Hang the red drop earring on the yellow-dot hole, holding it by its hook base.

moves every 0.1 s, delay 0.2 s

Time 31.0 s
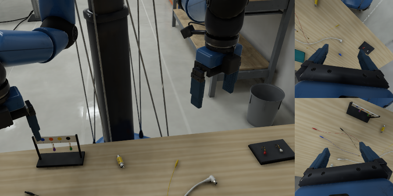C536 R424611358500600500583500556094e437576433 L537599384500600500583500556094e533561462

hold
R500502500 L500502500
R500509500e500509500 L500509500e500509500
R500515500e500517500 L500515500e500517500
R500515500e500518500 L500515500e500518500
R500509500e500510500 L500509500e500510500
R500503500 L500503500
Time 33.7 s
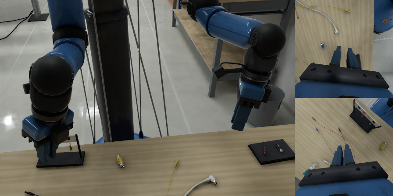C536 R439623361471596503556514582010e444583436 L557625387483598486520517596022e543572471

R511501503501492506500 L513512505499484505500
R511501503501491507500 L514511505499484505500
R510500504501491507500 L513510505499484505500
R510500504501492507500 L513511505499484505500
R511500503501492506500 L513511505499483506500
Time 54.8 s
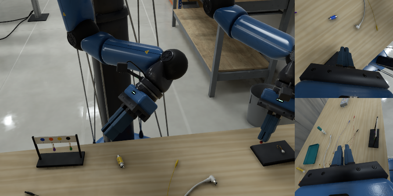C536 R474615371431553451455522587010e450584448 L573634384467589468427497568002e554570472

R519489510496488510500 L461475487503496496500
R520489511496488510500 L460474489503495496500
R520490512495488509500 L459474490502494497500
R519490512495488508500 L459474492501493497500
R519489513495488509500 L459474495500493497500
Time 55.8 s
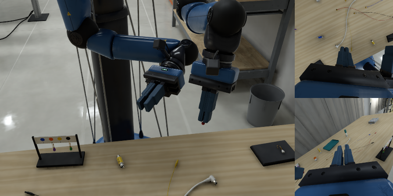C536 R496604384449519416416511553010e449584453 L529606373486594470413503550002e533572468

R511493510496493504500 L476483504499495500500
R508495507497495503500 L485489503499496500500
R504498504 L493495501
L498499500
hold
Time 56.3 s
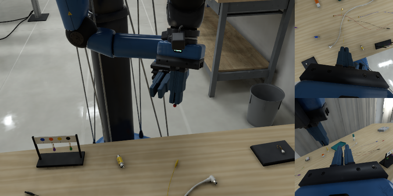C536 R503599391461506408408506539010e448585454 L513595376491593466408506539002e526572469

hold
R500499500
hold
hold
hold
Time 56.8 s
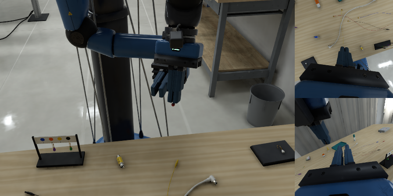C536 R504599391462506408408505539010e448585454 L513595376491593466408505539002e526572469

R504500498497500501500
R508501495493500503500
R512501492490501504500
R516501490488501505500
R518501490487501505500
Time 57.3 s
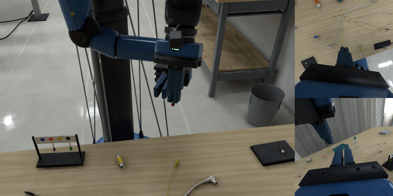C536 R506600390461498408408505539010e450584454 L513595376491593466408505539002e526572469

R517501491487500505500
R514500491488500505500
R511499490490501504500
R505498487494501503500
R499496486497500501500
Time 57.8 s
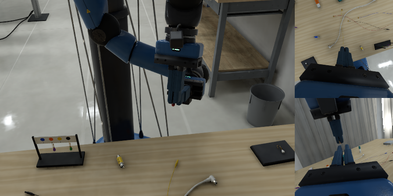C536 R515600384461472412408506539010e466581450 L513595376491593466408505539002e526572469

R496496489
R496497493
R498498497
hold
hold
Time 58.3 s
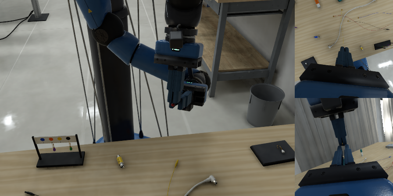C536 R514598378461468414408506539010e469580448 L513595376491593466408505539002e526572469

hold
hold
hold
R499500500
hold
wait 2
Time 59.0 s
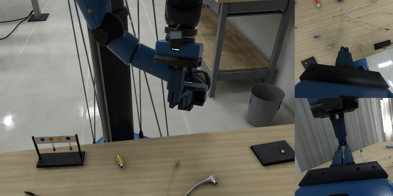C536 R514598378461468414408506539010e469580448 L513595376491593466408505539002e526572469

R500500500499500501500
R500499499
R499499498
R499499499499500500500
R499499499
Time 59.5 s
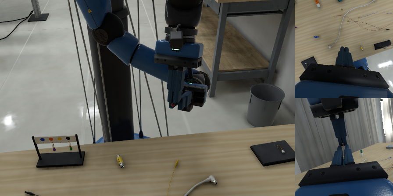C536 R514598378462467414408506539010e469580447 L513595376491593466408505539002e526572469

R499499499499500501500
hold
hold
R500500500500500500490
hold
hold
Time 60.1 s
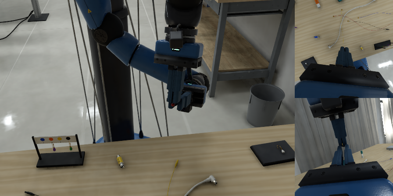C536 R514598378462465414408505539010e469580447 L513595376491593466408505539002e526572469

hold
hold
hold
hold
hold
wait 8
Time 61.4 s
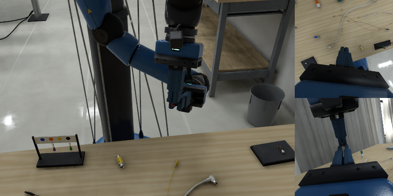C536 R514598378462465414408505539008e469580447 L513595376491593466408505539001e526572469

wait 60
R500500500500500500510
R500500500500500500504
hold
hold
R500500501
hold
R501500502
R501500502500500500495
hold
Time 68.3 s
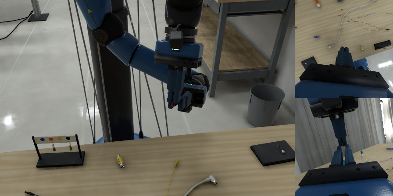C536 R514598378462465414408505539012e469580447 L513595376491593466408505539002e526572469

hold
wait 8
R499499499
R499499498
R499499498
hold
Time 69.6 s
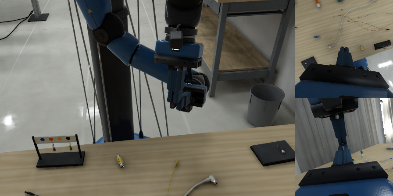C536 R514598378462465414408505539005e469580447 L513595376491593466408505539002e526572469

hold
R500500499500500500495
hold
hold
hold
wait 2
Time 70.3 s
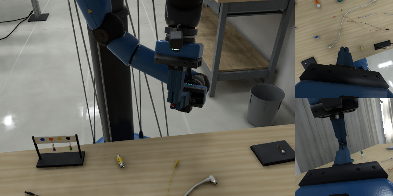C536 R514598378462465414408505539001e469580447 L513595375491593465408505539002e526572469

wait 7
L500499500
L499499500
L499499499
hold
hold
R500500501
hold
hold
hold
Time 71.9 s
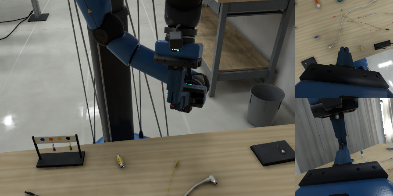C536 R514598377462465414408505539001e469580447 L513595375491594466408505539002e525572468

hold
L500499500500500500512
hold
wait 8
L500496501
L500489502
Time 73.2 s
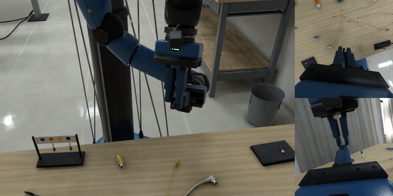C536 R514598378462465414408505539001e469580447 L513595375491594466408505539014e525572468

L504484502
L512482499
L521486495
L529495490
L532503487
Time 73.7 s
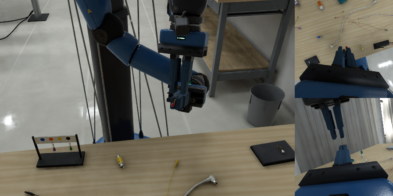C536 R514598378462465414408505539001e469580447 L515589375491593466408506539014e526571466

L532504487
L526503490
L518501493
L510500497
L504500499
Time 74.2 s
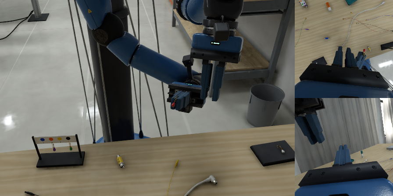C536 R514598377462465414408505539001e469580447 L532589369491594466408505539014e533567462

hold
hold
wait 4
B498499502
B494497507
B488493515
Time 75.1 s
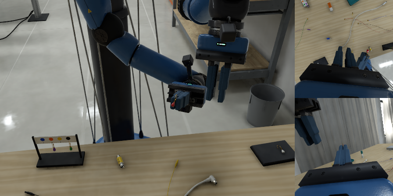C536 R514598378462465414408505539001e469580447 L534589368491594466408505539014e534567461

B481489523
B474485530
B469482537
B464479544
B460476550
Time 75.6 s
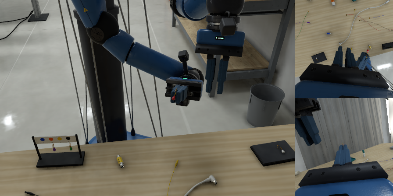C536 R514598386469465411405505531001e464580451 L535589378494594465405505531014e528567469

B457473554
B454471558
B451470561
B449469564
B448468565
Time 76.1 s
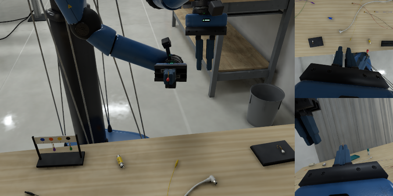C536 R511598407488465407401505511001e450580460 L533589404501594465401505511014e509567490

B448468564
B450468563
B451469561
B453471559
B456473555
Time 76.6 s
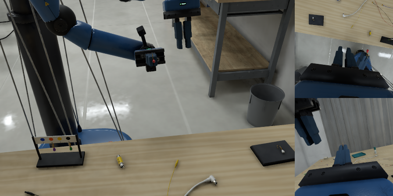C536 R501598431511465407401505486001e429580467 L523588433510593466401505486014e479567511

B460476550
B464479544
B469482538
B475485531
B481489524
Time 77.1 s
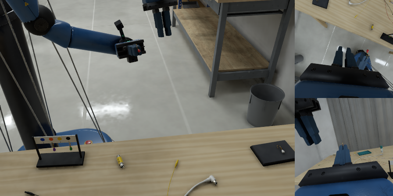C536 R490598447529465411406506467001e412580469 L511588453516593468406506467014e452567522

B487493516
B493496508
hold
hold
hold
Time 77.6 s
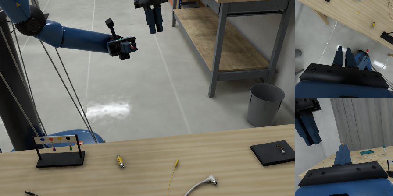C536 R485598452535465413408506461001e405580468 L506589460519593470408506461014e440567525

hold
hold
hold
R499502500 L499502500
R500509500e500509500 L500509500e500509500
